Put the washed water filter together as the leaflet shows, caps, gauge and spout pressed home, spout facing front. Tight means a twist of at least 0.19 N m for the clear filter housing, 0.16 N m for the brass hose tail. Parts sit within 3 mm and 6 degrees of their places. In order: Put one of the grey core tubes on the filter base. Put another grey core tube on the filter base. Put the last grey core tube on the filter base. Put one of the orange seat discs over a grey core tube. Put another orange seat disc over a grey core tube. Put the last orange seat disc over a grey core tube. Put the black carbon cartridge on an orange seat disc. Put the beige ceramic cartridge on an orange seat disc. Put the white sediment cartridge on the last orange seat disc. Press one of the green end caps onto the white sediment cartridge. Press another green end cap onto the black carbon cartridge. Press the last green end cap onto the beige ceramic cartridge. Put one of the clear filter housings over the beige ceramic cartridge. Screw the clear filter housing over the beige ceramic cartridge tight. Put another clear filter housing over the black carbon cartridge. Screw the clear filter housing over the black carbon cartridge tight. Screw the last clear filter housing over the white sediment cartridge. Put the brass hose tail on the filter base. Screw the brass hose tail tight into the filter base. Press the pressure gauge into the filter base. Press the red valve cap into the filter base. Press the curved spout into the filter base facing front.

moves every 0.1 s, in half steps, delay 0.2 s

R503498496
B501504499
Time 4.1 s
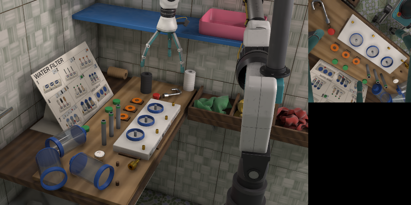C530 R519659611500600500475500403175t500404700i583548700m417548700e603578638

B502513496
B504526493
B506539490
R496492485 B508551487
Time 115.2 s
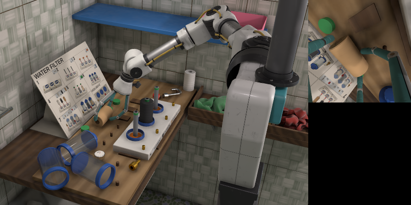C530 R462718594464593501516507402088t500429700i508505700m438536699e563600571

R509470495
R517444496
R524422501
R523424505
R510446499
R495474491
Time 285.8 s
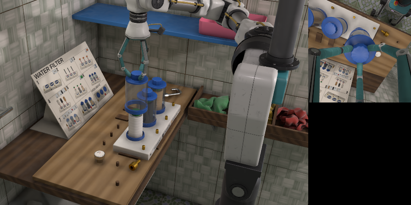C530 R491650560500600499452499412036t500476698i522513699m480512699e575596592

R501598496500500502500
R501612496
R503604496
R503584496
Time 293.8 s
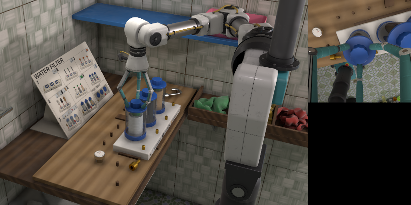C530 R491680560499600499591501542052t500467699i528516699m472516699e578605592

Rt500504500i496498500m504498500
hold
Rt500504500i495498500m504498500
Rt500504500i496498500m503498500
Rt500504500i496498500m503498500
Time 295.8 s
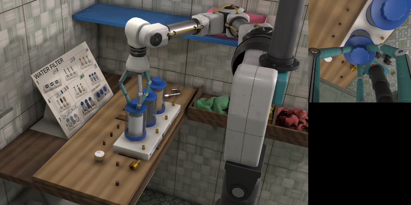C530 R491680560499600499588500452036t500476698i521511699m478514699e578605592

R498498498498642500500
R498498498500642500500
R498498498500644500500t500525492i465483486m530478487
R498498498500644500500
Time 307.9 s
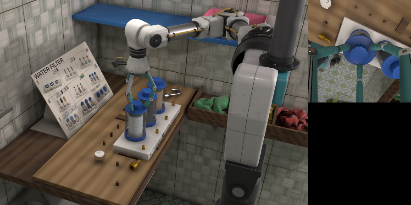C530 R491681560499600499528501596054t500467699i529517699m471517699e578608592

R500498498502356502500i500499500
R500498498502356500500
R500498498502356500500t500499500i498498500m501501500e500496500
R501498496500354500500i498499500
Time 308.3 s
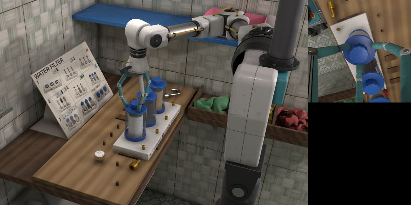C530 R491681560499600499447500585054t500468700i531518700m471516700e578607592

R501498496500354502500
R501498496500356502500
R500498498502356502500e502494500
R500498498502356502500
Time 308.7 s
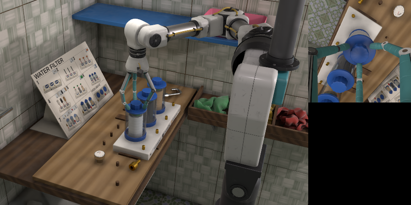C530 R491681560499600498401500516053t500467700i529517700m472516699e578607592

R501498496502354502500
R503498496502356500500
R503498496502356500500
R500498498502356502500e504494501
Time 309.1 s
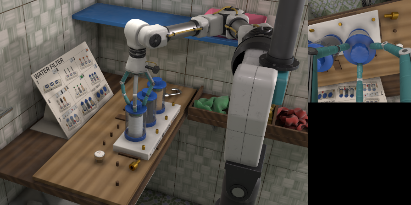C530 R491681560499600499423499436053t500467700i529517700m472517699e578606592

R500498498502354502500
R502498498502354502500
R503498496502362502500
R501498496502402500500i500499500
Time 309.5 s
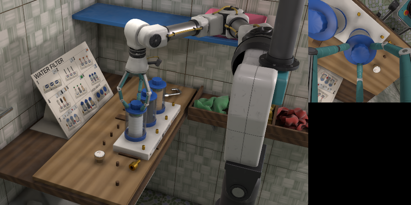C530 R491681560499600499497499400053t500467700i529517700m472517699e578606592

hold
R500498498
hold
Ri500498500
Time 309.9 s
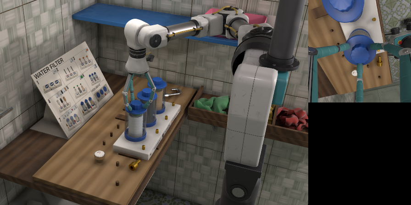C530 R491681560500600499539500408053t500467700i529517700m472517699e577606592

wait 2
Rt500503500i497498500m502498500
Rt500505500i495497500m504497500
Rt500505500
Rt500505500i495498500m504498500
Rt500505500i495498500m504498500
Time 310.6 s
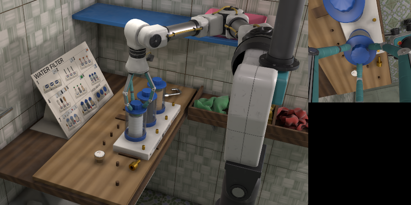C530 R491681560500600499539500408044t500472700i525514700m475514699e577606592

Rt500505500i495498500m501500500
Rt500501500i498499500m502499500
Rt500510497i486492496m514492496
Rt500521493i473484490m528484490
Rt500524491i469482487m531482487
R501498496500506500500t500523492m530483488
R501498496500544500500t500524492i467481486m534482486
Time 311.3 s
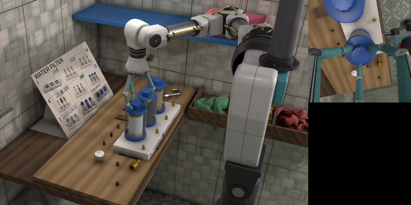C530 R491681560500600499539500408037t500477699i522513699m477513699e577606592

R501498496500588500500t500526491i465480485m535481485e506496501
R503498496498622500500t500522493i468484488m530482488
R503498496498636500500t500519494i472487490m525484490
R501498496498640500500t500517495i474488491m523485491
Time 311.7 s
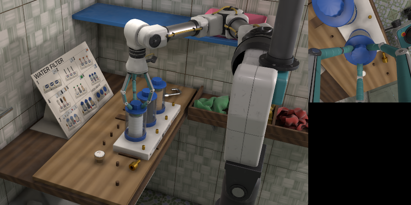C530 R491681560500600499500499400036t500477698i523512699m478513699e577605592

R501498496500640498500i473488491
R499498496500640498500t500520494i470486489m527484490e504500501
R499498496500640498500t500523492i467484486m530482487
R498498498500640500500t500526491i463483485m533480486
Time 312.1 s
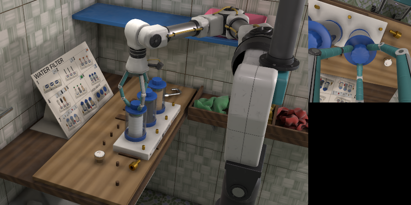C530 R492681560500600499427499432037t500477699i523512699m478513699e578606592

R498498498498640500500
R498498498498640500500
R498498498498640500500e508496501
R498498500500640498500
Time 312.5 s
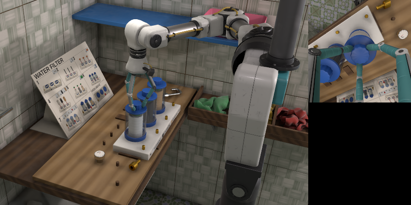C530 R492681560499600498400500507036t500477698i522512699m478512699e578607592

R498498500500640498500
R498498500500640500500
R498498500498636500500
R500498500498620500500
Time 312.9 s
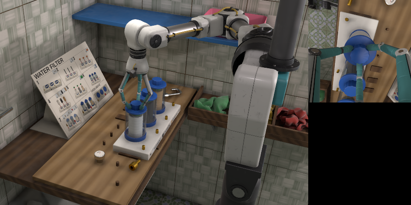C530 R491681560500600499437501578036t500476699i522512699m478512699e578607592

R500498502498600500500
R500498500500586500500
R500498500500580500500
R500498500500578500500e506494501
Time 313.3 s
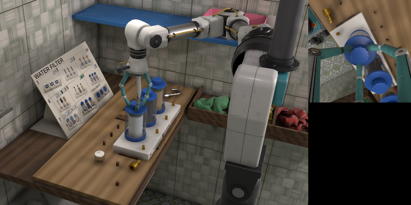C530 R491681559499600499495501600036t500477698i522511699m478513699e578608592

R500498502500574500500i462485485
R500498502500562500500
R498498502500546500500i460488484m530477486
R500498498500492500500i459490484m529476486
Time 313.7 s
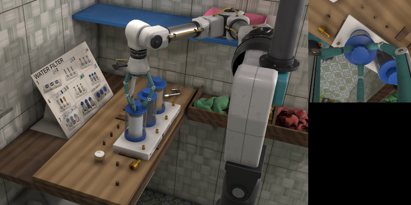C530 R492682559499600499537501593036t500477698i525509699m481515699e578607592

hold
Ri459490484m528475486
hold
hold
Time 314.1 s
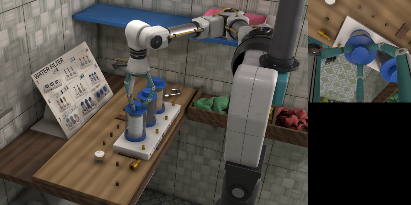C530 R491682559499600499534501594036t500477698i523512699m479513699e578607592

R502498498500508500500
R502498498500516500500
R502498498500520500500
R502498498500522500500
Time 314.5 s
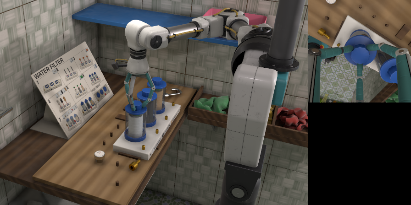C530 R491682559499600499536501593036t500477698i523511699m479513699e578608592

R500498498500496500500i459490484
hold
R500498498i458492484m528474486
hold
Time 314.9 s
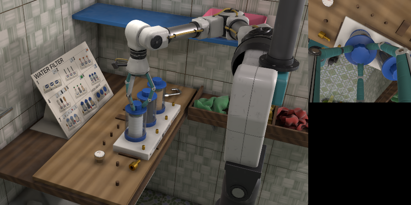C530 R491682559499600500537501593036t500477698i523511699m479514699e578608592

hold
R502498498500504500500t500517495i474491491m520483492
Rt500504499i493498499m505496499
Rt500499500i500501500m499500500
Rt500499500i501501500m499501500
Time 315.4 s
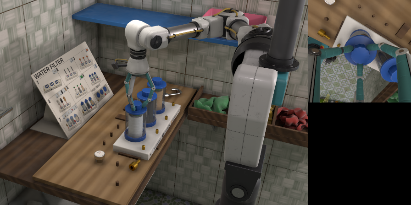C530 R491682559499600500536501593037t500477698i524511699m479514699e578608592

R500498498500500500500t500499500i501502500m498501500
Rt500498500i501502500m498501500
Rt500495500i503504500m495502500
Rt500494500i504505500m495502500
Ri504505500
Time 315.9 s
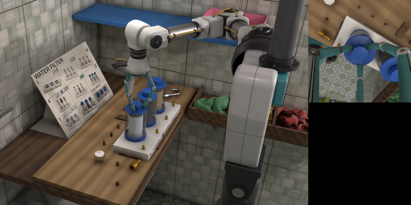C530 R491682560499600500537501593044t500472699i526513699m476516699e578608592

Rt500498501i502504501m497500501
R501484494500498500500t500505501i494498501m504497501
R501462492502494498500t500511500i490494500m509494500
R501446480507486497500t500512500i489493500m510494500
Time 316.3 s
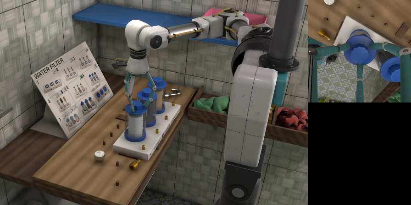C530 R491681559499600499537501593051t500469700i529517700m472516700e578608592

R502444458511476494500t500503499i495496498m504497499
R502466428514466490500t500510496i481489493m516491494
R505500400516456484500t500513496i482489494m517490494
R503538385519448481500t500513497i485491496m515491496e388532476
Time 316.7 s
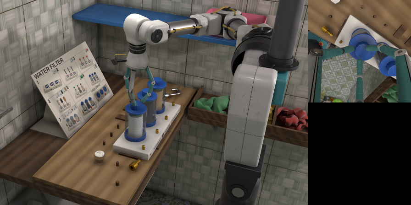C530 R492673554502600504526495597026t500480698i516510698m484509698e572607591

R501568385520444477500t500495503i508505504m492505504
R501590393520444475500t500490504e379542458
R503606408518444472500e384534453
R507616424516444472500i504502501e392520450
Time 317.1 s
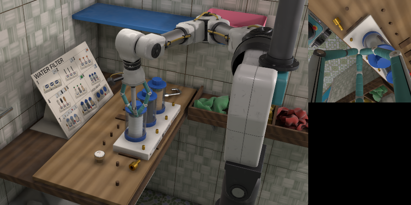C530 R493683537511598518493483598019t500483699i513508698m487508698e551613586

R510622443514446472500e407526448
R514612460510454475500
R516594476507468481500
R514564488504482488500
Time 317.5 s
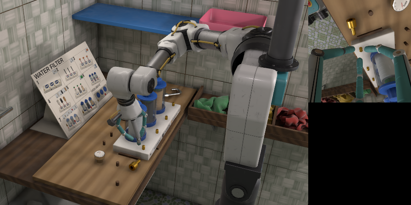C530 R494703527520593531460478589025t500481699i517510699m484510699e533618576

R511534496
R505512497
hold
hold
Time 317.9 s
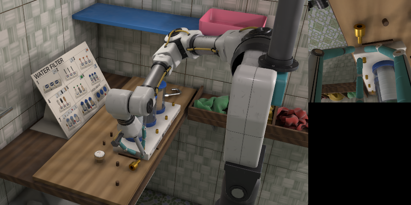C530 R496711526522591535452479585025t500481699i517510699m484510699e531623574

hold
R502516500
R502534502
R504548503
R502548500
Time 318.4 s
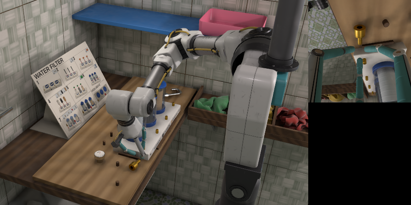C530 R496714526522591534452480585026t500481699i517510699m484510699e531624573

R502534498
hold
hold
Rm498501501
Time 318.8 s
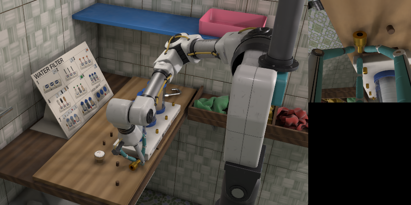C530 R496720526522591534452479585025t500481699i517510699m484509699e532628572

hold
hold
Rm498501501
hold
R502498500
Rm497501501
hold
hold
Rt500502501i498499501
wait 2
Rt500503500i498499500
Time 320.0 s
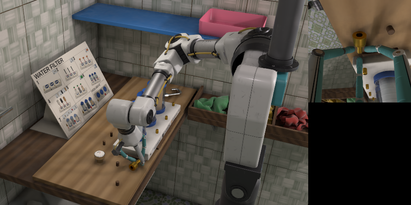C530 R496720526522591534452479585023t500482700i516509700m484509699e532628572

Rt500503500i497499500
Rt500504500i497499500
Rt500504499i497498500
Rt500504499i497498500
Rt500505499
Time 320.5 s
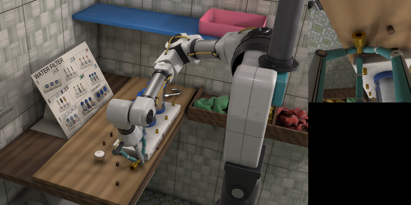C530 R496720526522591534452479585018t500486700i513508700m484509699e532628572

Ri497497499
Ri497495499
Rt500504499i497494498
hold
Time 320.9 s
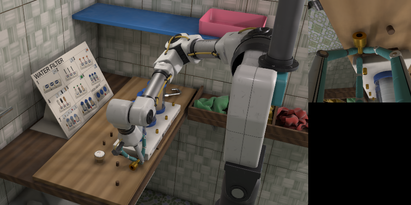C530 R496720526522591534452479585016t500489700i512508701m485509699e532628572

hold
R502484500489500506500
R504468503480500513500e554470542
R507458507471500520500e582460558
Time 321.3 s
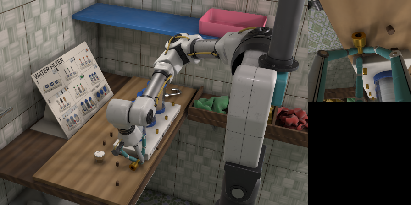C530 R496720526522591534452479585016t500489700i513508701m485509699e533627573

R509458509469500520500
R502468498467500519500
R492476485469500520500t500505499
R486490472471500518500
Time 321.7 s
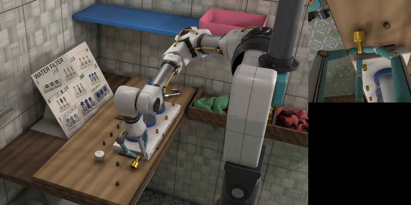C530 R497715527512597519453489588019t500489700i513507701m481510700e546621582

R482498469475500517500t500506498
R487502478482500512500
R494502487
hold
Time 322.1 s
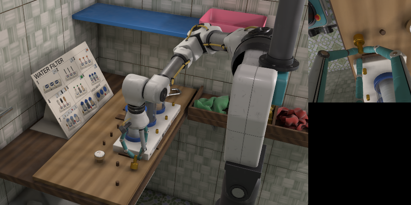C530 R494713522502600503454498589018t500491699i514508701m481510700e554621585

hold
hold
hold
Rt500500501i498497499
